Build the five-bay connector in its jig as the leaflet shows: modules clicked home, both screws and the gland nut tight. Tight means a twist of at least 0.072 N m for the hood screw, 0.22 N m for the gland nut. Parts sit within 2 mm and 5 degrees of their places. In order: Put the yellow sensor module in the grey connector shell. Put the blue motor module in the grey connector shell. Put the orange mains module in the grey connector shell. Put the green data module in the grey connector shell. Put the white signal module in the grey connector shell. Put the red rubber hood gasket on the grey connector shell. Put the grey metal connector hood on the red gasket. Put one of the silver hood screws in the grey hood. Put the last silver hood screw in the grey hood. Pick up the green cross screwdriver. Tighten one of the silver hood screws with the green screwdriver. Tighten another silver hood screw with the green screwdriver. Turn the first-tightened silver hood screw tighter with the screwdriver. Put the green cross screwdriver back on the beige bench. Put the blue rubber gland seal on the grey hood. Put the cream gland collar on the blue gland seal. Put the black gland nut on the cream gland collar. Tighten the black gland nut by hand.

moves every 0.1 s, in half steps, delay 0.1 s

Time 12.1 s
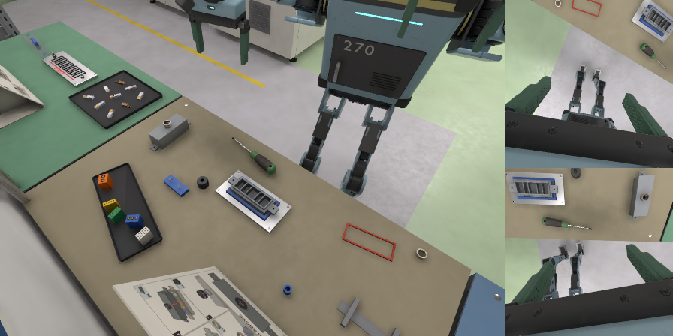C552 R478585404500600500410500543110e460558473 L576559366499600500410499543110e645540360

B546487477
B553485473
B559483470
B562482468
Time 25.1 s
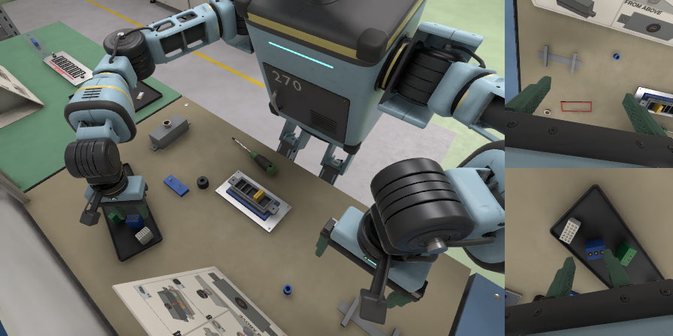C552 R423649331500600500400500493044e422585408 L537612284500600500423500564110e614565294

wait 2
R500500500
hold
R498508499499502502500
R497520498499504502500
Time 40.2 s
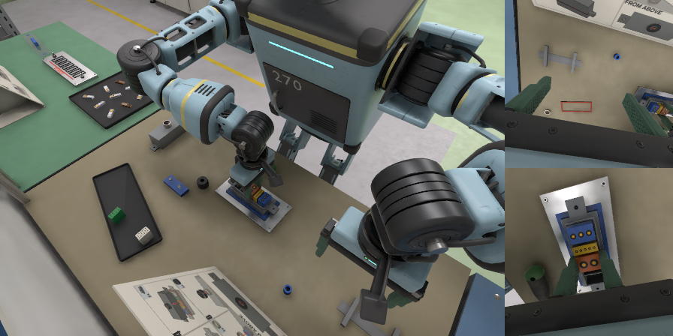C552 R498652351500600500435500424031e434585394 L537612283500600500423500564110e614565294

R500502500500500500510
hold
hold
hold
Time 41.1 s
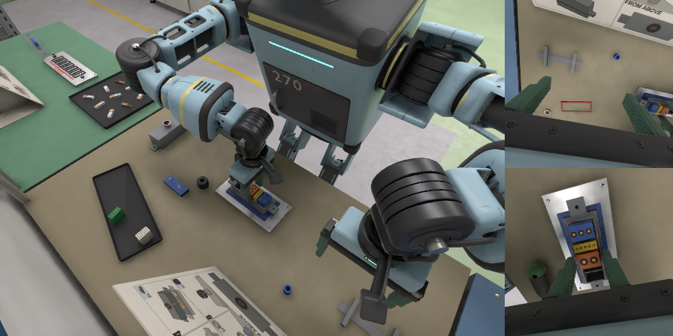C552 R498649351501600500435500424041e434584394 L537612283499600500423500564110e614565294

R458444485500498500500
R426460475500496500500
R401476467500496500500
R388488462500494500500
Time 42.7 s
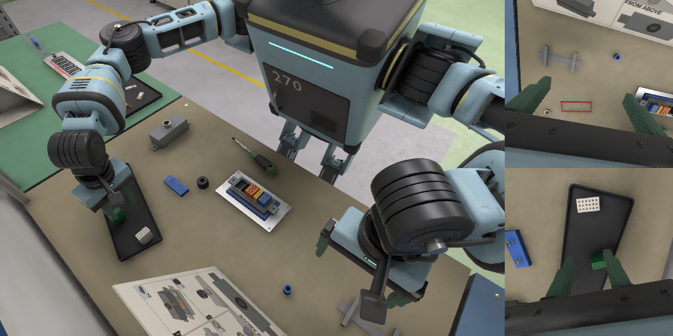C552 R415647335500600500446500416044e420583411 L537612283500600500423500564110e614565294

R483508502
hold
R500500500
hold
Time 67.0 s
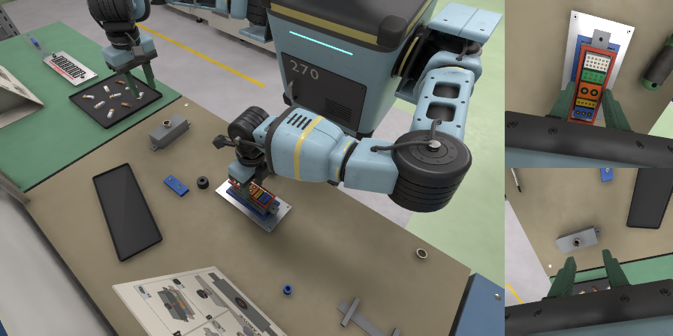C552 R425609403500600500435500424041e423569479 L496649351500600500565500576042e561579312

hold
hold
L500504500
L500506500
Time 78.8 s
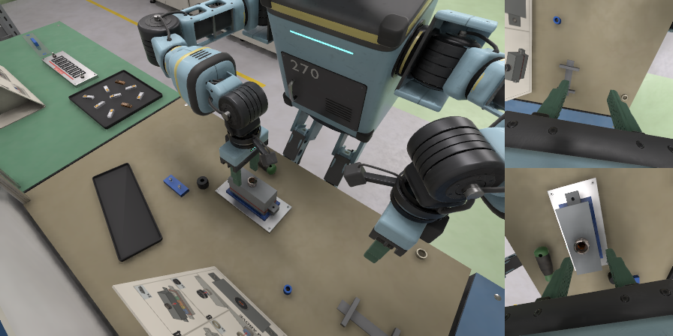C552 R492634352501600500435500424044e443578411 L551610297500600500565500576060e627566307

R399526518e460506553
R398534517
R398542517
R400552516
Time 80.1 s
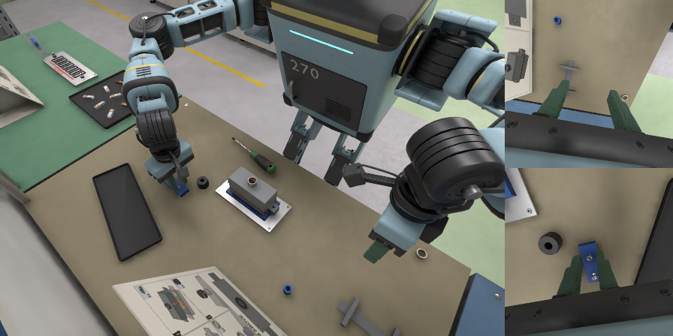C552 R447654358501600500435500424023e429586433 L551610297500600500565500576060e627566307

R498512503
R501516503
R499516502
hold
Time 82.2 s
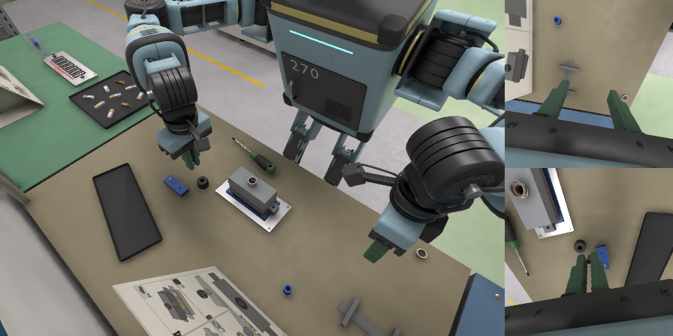C552 R465627353499600500435500424008e434572423 L551610297500600500565500576060e627566307

R611506461e554500432
R612508459e562504430
R612504459e566500434
R611510461
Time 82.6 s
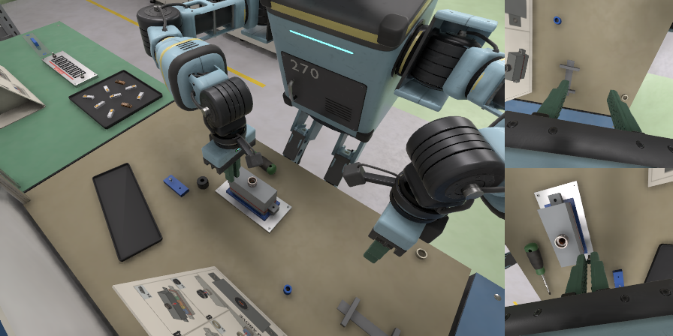C552 R489628344499600501435500424008e447572408 L551610297500600500565500576060e627566307

R600518463
R585534469
R560560477497500501500
R536578486
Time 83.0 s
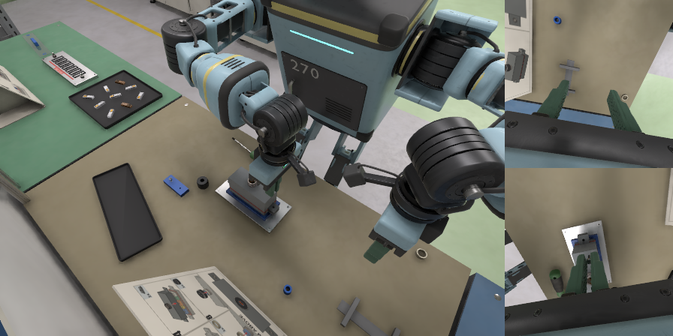C552 R511632337500600501435500424008e462575396 L551610297500600500565500576060e627566307

R518568492e518532489
R509542496e510516494
R504518498
hold
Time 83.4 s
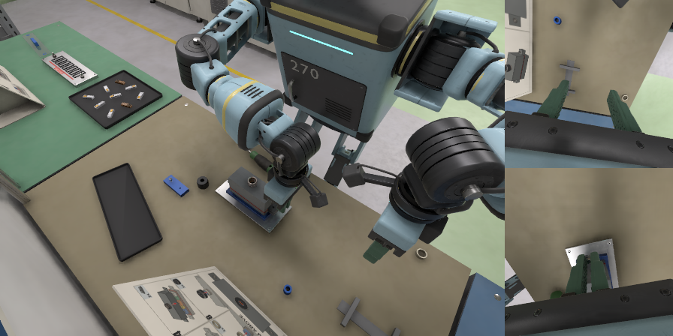C552 R517646335499600500435499424008e467582393 L551610297500600500565500576060e627566307

hold
R499500502
hold
R496502502
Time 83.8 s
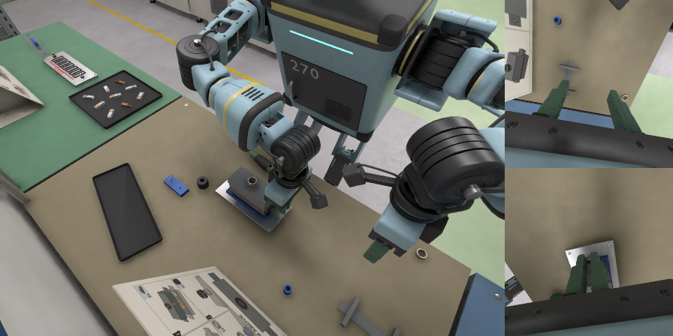C552 R517646335499600500435499424008e467582393 L551610297500600500565500576060e627566307

R495502504
R494502506
R492502507
R492502507
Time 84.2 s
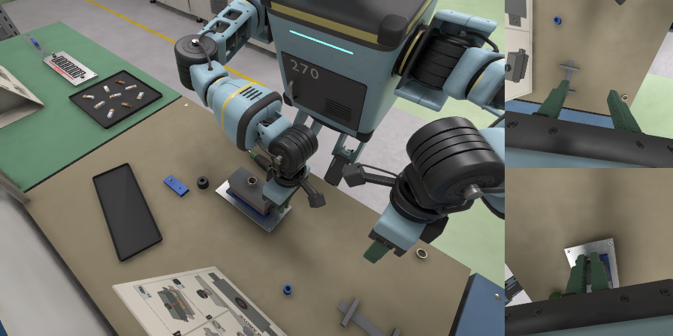C552 R516647336499600500435499424008e466582393 L551610297500600500565500576060e627566307

R493502508501500498500
R493502508
R492502507
R492504507
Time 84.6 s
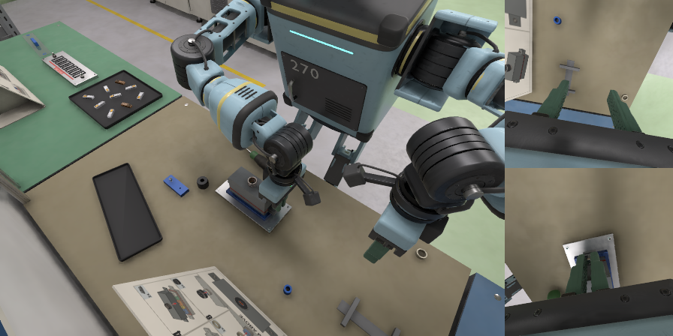C552 R514647337500600500435500424008e464583395 L551610297500600500565500576060e627566307

R493504508
R492502507
R492502507
R495506504
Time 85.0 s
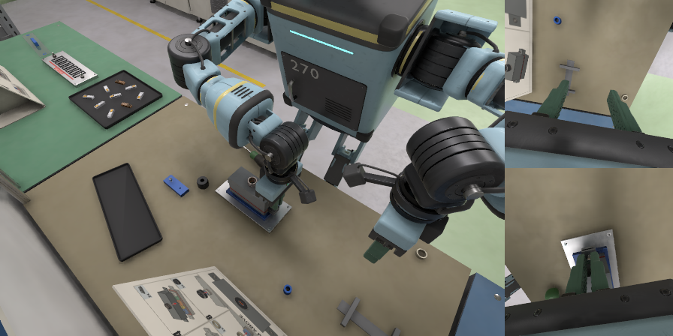C552 R512648339500600500435500424008e462583396 L551610297500600500565500576060e627566307

R499510502
R500512500
R500512500
R500510500
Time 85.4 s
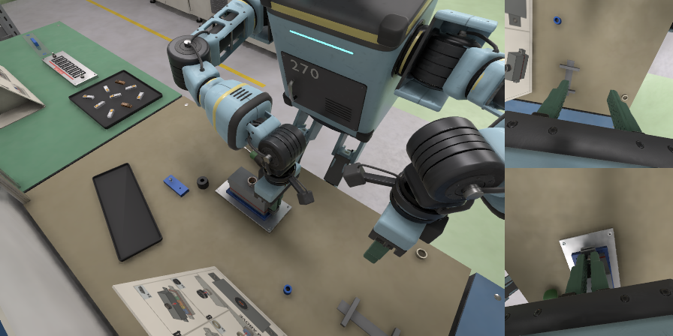C552 R512650339500600500435500424008e461584396 L551610297500600500565500576060e627566307

R500510500
R500510500
R500500500
hold
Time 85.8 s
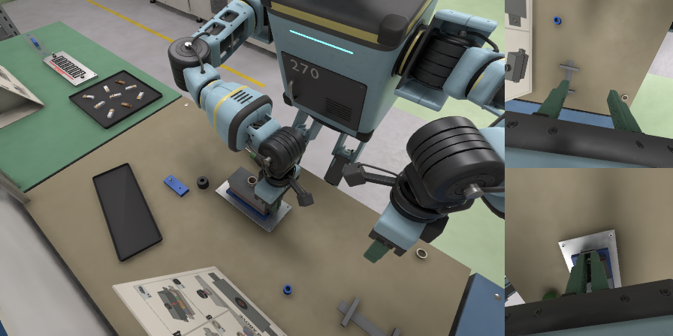C552 R512652339500600500435500424008e461585396 L551610297500600500565500576060e627566307

hold
hold
hold
hold
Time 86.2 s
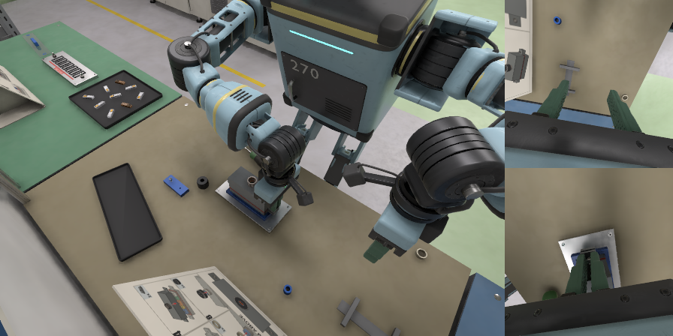C552 R512651339500600500435500424008e461585396 L551610297500600500565500576060e627566307

R500502500
hold
hold
R499500502
hold
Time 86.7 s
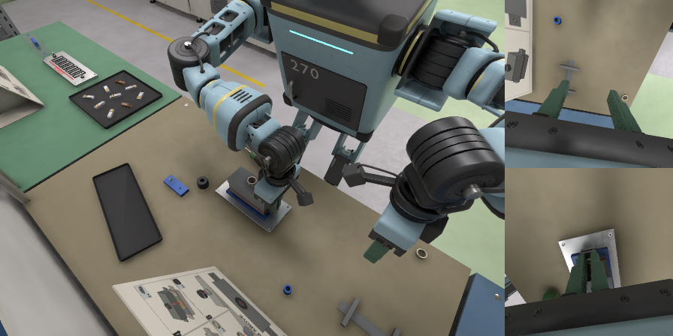C552 R512651339500600500435500424008e461585396 L551610297500600500565500576060e627566307

R501500498
hold
R503500499
hold
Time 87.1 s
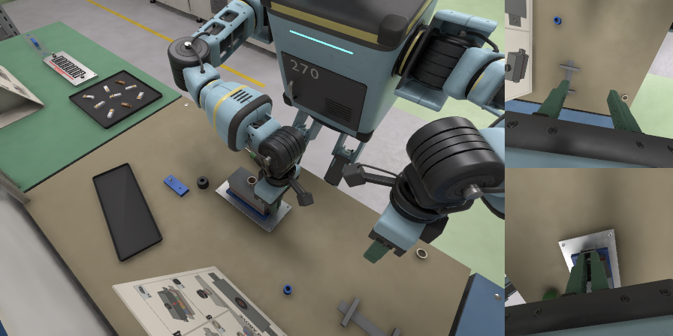C552 R512651339500600500435500424008e461585396 L551610297500600500565500576060e627566307

hold
R499500502
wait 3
R500502500
R500508500
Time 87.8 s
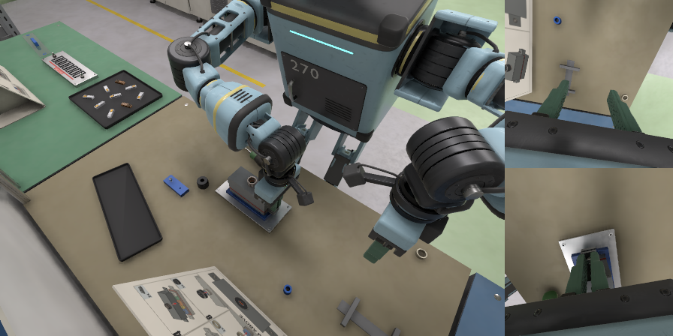C552 R512651339500600500435500424008e461585396 L551610297500600500565500576060e627566307

R500508500
hold
R500500500
hold
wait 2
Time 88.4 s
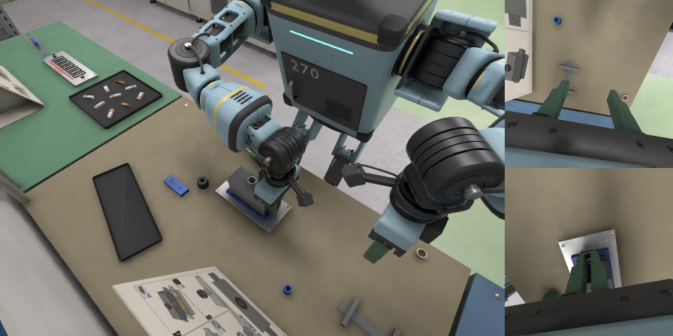C552 R512652339500600500435500424008e461586396 L551610297500600500565500576060e627566307

hold
hold
R500500500500500500514
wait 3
R500494500
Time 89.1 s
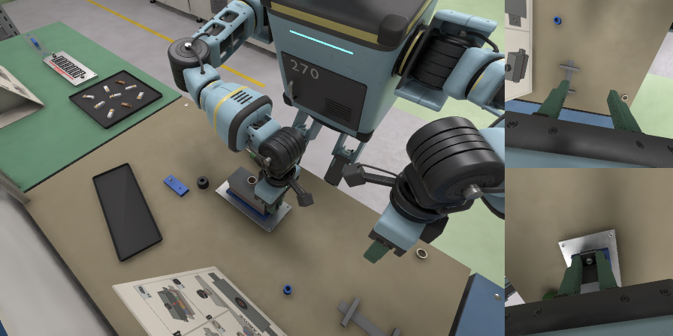C552 R512652339500600500435500424022e461586396 L551610297500600500565500576060e627566307

R500482500
R500462500
R500438500
R492428502
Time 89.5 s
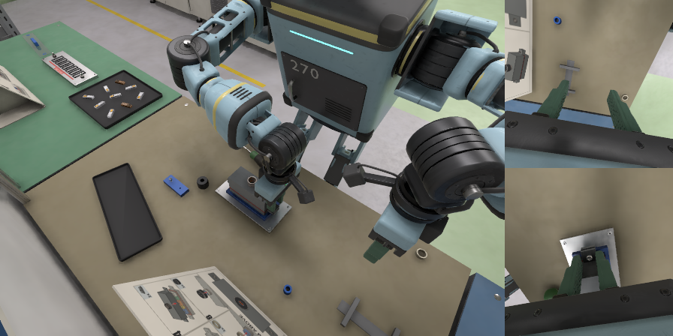C552 R512647339500600500435500424022e461584396 L551610297500600500565500576060e627566307

R479432508
R455450518
R425472530e444480544
R402492538e431490559
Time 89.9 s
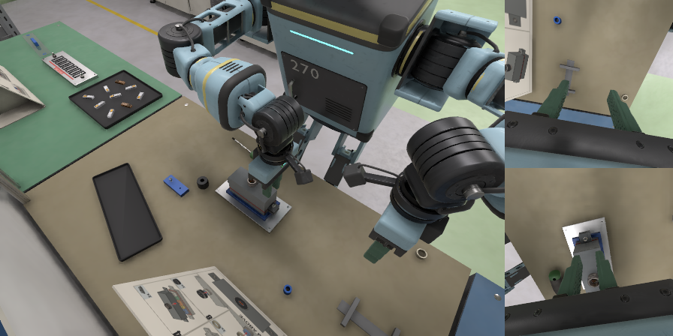C552 R507633341500600500435500424022e456577399 L551610297500600500565500576060e627566307

R393506540e431500566
R394518542e436508569
R394524542e443512571
R392530541e449516572
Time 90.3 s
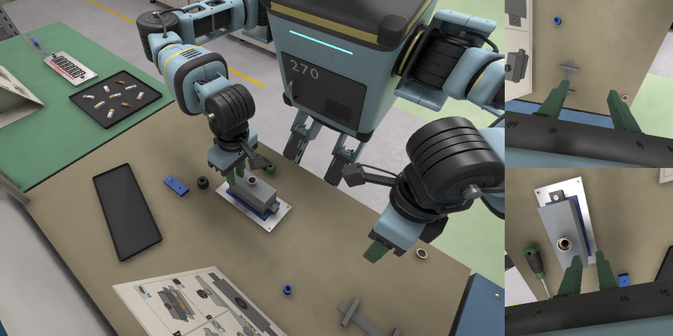C552 R484634349500600500435500424022e441576413 L551610297500600500565500576060e627566307

R392532541e456516572
R395538541e462516568
R399546538e469520561
R403548539e476522558
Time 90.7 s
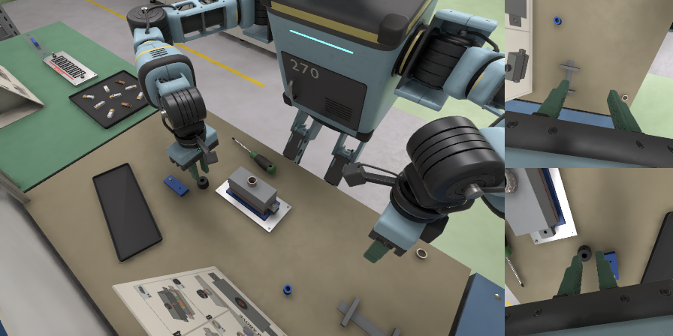C552 R461641358500600500435500424022e431580429 L551610297500600500565500576060e627566307

R407548536e481522552
R422544531500500500500e486518540
R447534523
R471516511
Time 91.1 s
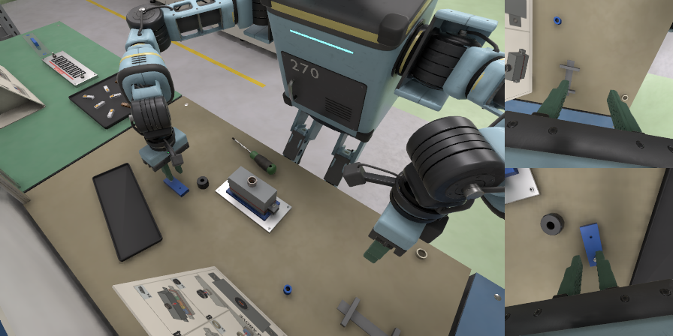C552 R441652365500600500435500424022e426584440 L551610297500600500565500576060e627566307

R487504502
hold
hold
hold
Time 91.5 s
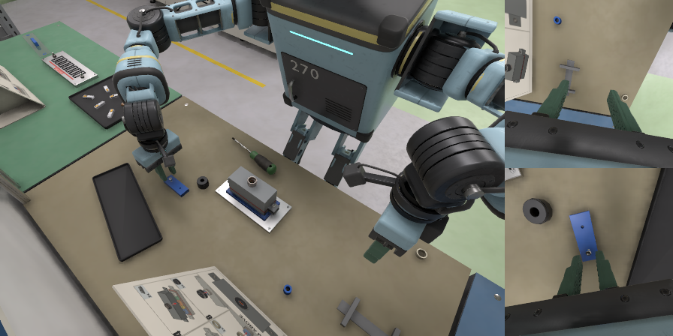C552 R437654366500600500435500424022e426585441 L551610297500600500565500576060e627566307

R500506500
R500514500
R502520501
R502518501
R500510500
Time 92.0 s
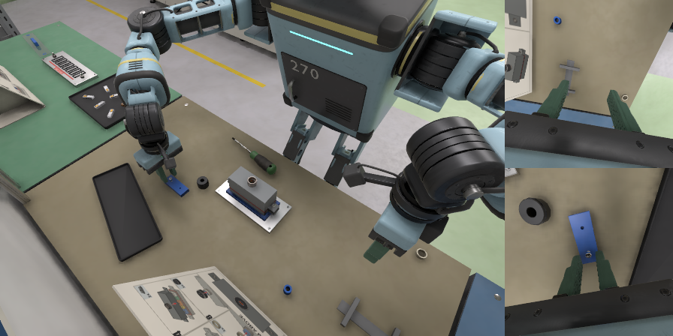C552 R437657366500600500435500424022e426587441 L551610297500600500565500576060e627566307

hold
hold
R500500500500500500478
hold
hold
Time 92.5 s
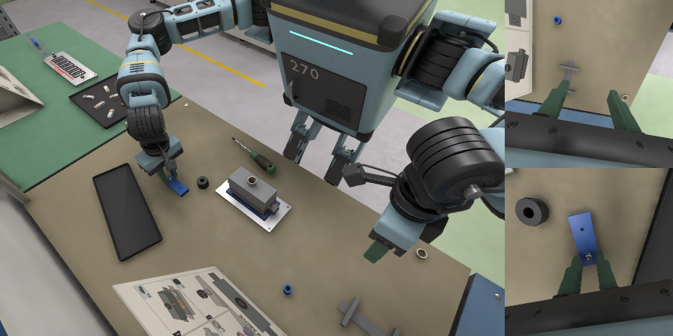C552 R437658366500600500435500424021e426587441 L551610297500600500565500576060e627566307

hold
R500498500
R500486500
R501468498
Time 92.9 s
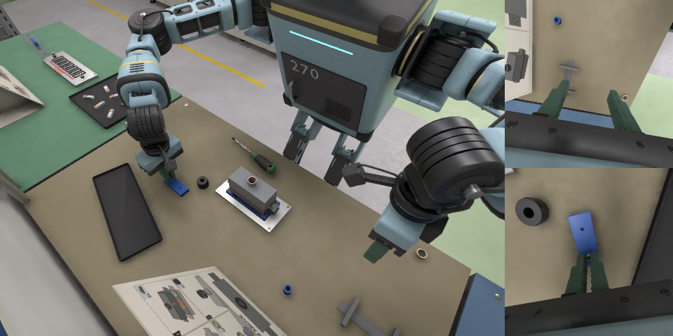C552 R437658367500600500435500424008e426587441 L551610297500600500565500576060e627566307

R505446499
R514430499
R539430497e501462494
R568440495
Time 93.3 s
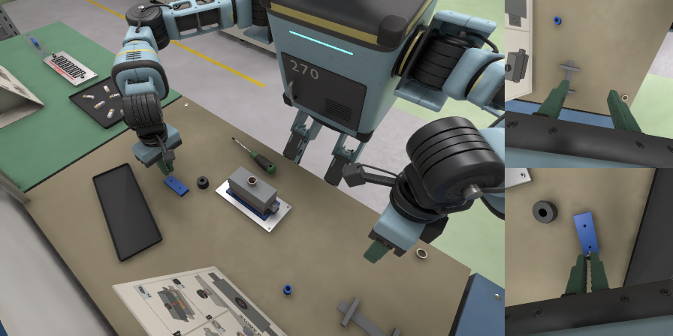C552 R439647366500600500435500424008e425583442 L551610297500600500565500576060e627566307

R590454492
R604468493
R607478491
R609490492e520490449
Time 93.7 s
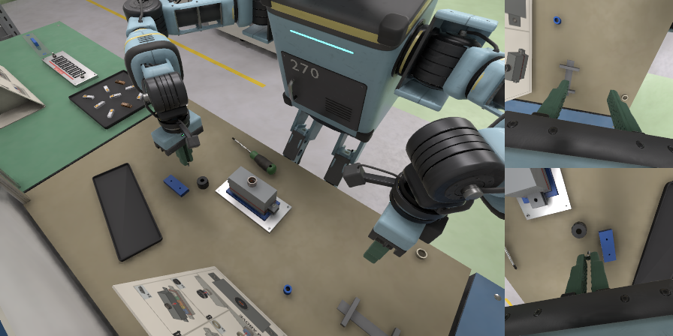C552 R457636365500600500435500424008e427578437 L551610297500600500565500576060e627566307

R603504491
R590518492
R560536496
R529552498
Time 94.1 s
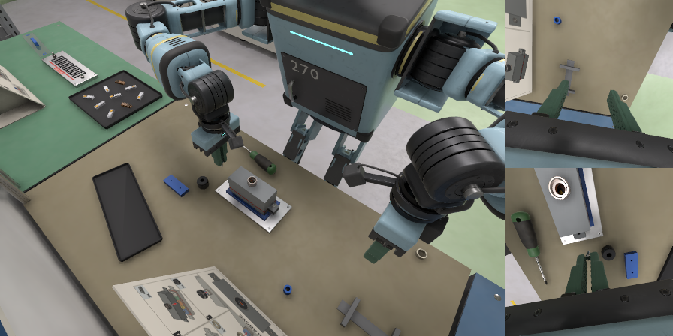C552 R479637364500600500435500424008e433577425 L551610297500600500565500576060e627566307

R510546499
R503532499
R500516500
hold
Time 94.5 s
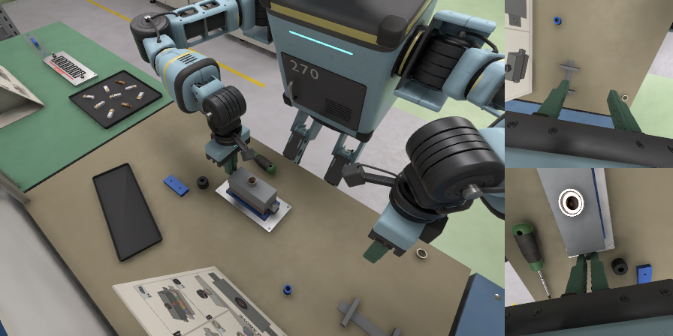C552 R483646364500600500435501424008e434583423 L551610297500600500565500576060e627566307

hold
hold
R498504499
R499506497499502502500
R501508498
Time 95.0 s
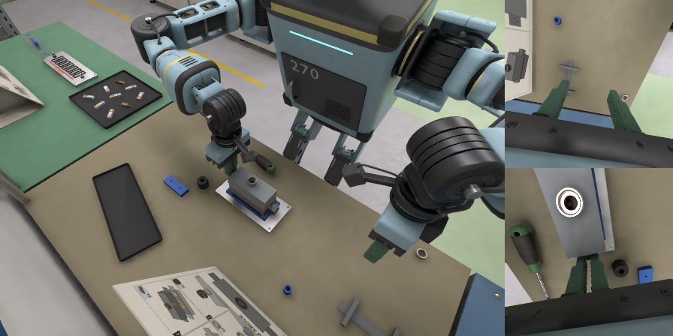C552 R483647364500600500435500424008e434583423 L551610297500600500565500576060e627566307

R503508499
R501510498
R498510499
R500500500
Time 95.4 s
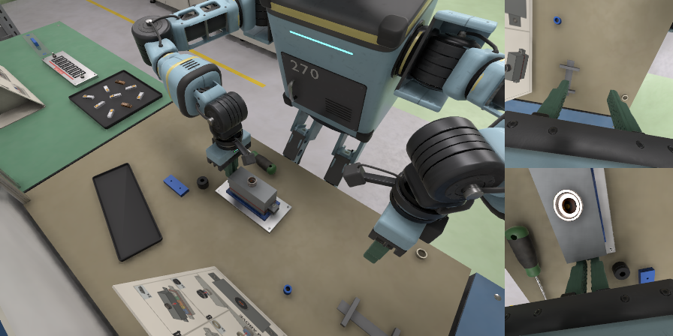C552 R483649363500600500435500424008e435584423 L551610297500600500565500576060e627566307

hold
hold
hold
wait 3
R498496499
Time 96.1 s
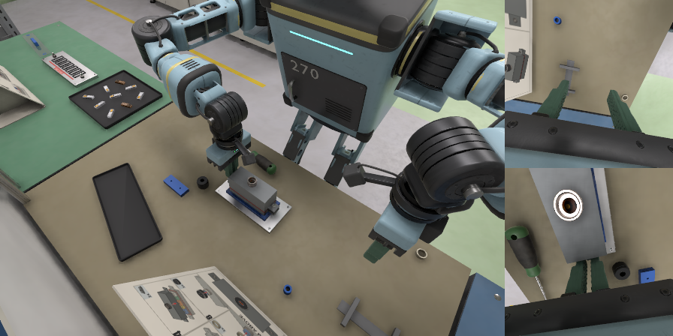C552 R483649364500600500435500424008e435584423 L551610297500600500565500576060e627566307

R498492499
R500490500
R502492501
R500494500
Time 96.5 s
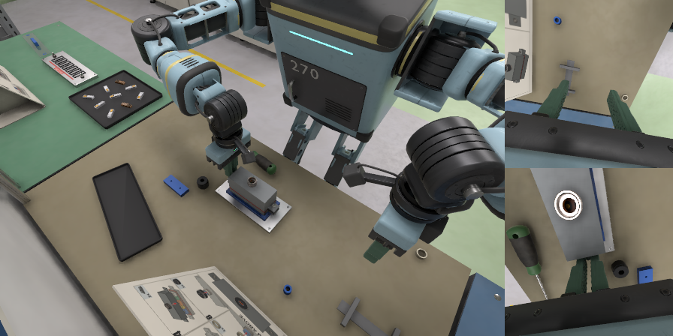C552 R483647363499600500435499424008e434584423 L551610297500600500565500576060e627566307

R500498500
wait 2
R500502500
R502504501
R502508501
